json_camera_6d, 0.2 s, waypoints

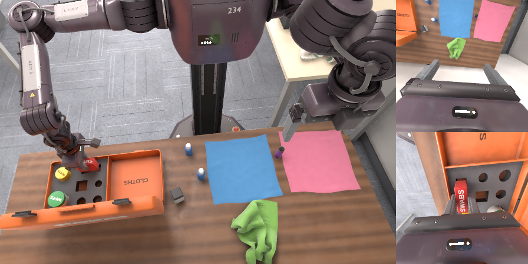R -394 109 936, 1 51 86, 12 85 -51, 25. L 230 -2 514, 2 51 86, 99 -11 4, 110. Base. Camera 939, -2 -51 -86
{"right": {"position": [-0.394, 0.109, 0.936], "rotation": [0.992, -0.115, 0.051, 0.125, 0.854, -0.506], "gripper": 0.025}, "left": {"position": [0.230, -0.002, 0.514], "rotation": [-0.118, -0.856, 0.503, 0.993, -0.112, 0.044], "gripper": 0.110}, "base": [0.000, 0.000, 0.000]}

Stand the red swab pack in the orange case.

{"right": {"position": [-0.392, 0.112, 0.940], "rotation": [0.992, -0.115, 0.051, 0.125, 0.854, -0.505], "gripper": 0.023}, "left": {"position": [0.230, -0.002, 0.514], "rotation": [-0.118, -0.856, 0.503, 0.993, -0.112, 0.044], "gripper": 0.110}, "base": [0.000, 0.000, 0.000]}
